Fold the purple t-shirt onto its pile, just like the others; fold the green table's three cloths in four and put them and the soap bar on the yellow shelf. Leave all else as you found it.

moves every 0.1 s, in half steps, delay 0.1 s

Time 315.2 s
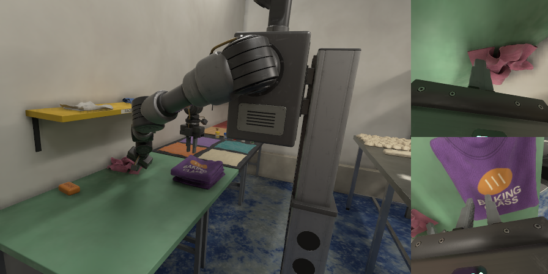C513 R486583527500600500588500452022e510485574 L419610530469577555412454515000e455527437

L498498500
hold
L496506502
L494512501
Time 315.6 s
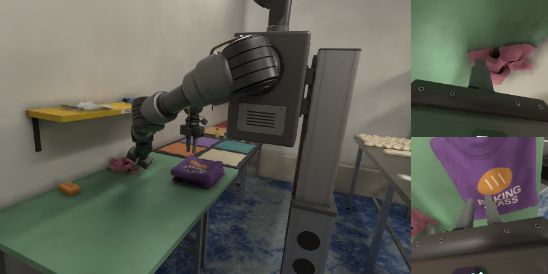C513 R486583526500600500588500452022e510485574 L419610529469577556413454515000e455527437

L494512499
L496508500
L500506500
hold
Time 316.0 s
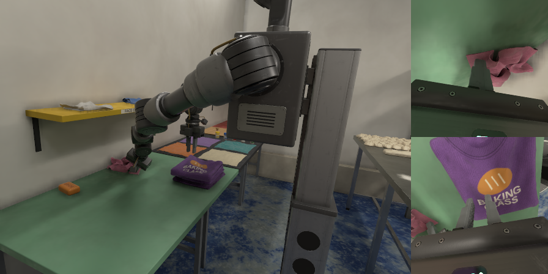C513 R486583527500600500588500452022e510485574 L418612530469577556413454515000e457529439

hold
hold
L509504489496500498500
L518506478494500497500
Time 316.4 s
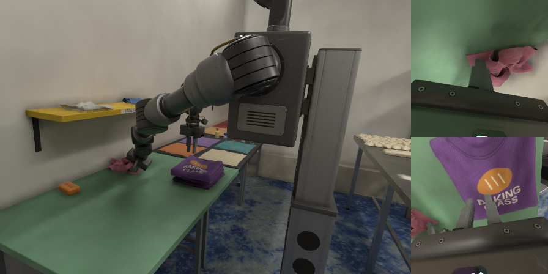C513 R487583526500600500588500452022e510485574 L418612530469577556413454515000e457529439

L523506468492500497500e469488471
L528506459492500495500e465486468
L531506455490500495500
L531506453490502495500
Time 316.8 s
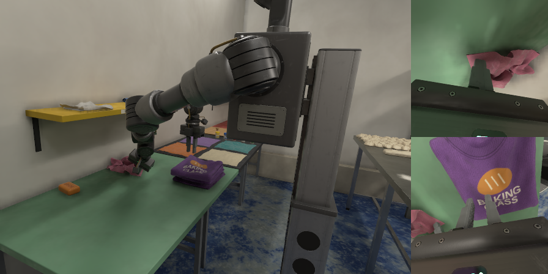C513 R487583526500600500588500452022e510485574 L423612523470580552412456517000e451527433

L531506455490502495500
L529506453492500495500
L529506455492498495500
L529506453491498493500
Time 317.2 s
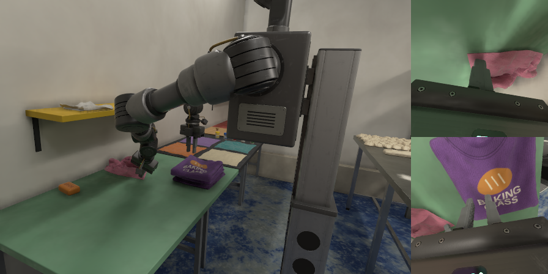C513 R487583527500600500588500452022e510485574 L429613514472583548411459519000e445525426

L529506453491500493500
L525506450491500493500
L525506450491500493500
L525506450491498493500
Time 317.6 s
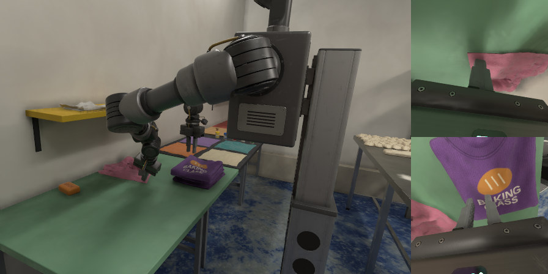C513 R487583527500600500588500452022e510485574 L435613505476587543409464521000e442524420

L525506450491498493500e488494481
L525506452490498495500
L518506460492500495500
L513506469494500495500
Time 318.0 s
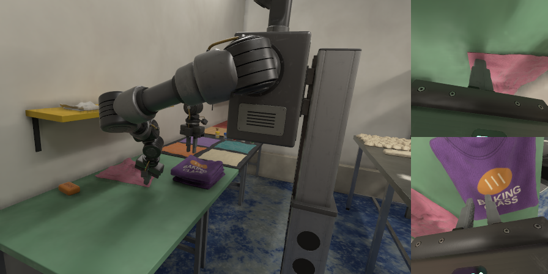C513 R487583527500600500588500452022e510485574 L440613496478590538408468521000e439523415

L508506481
hold
hold
hold
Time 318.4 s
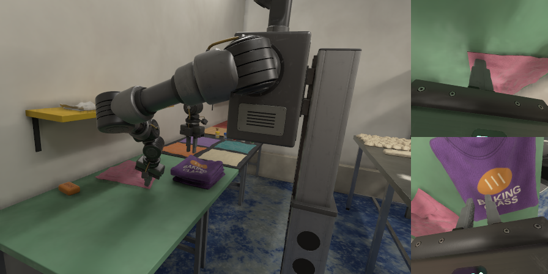C513 R487583526500600500588500452022e510485574 L441613493480591537407470522000e438523413

hold
hold
hold
hold
L505506490498500498500
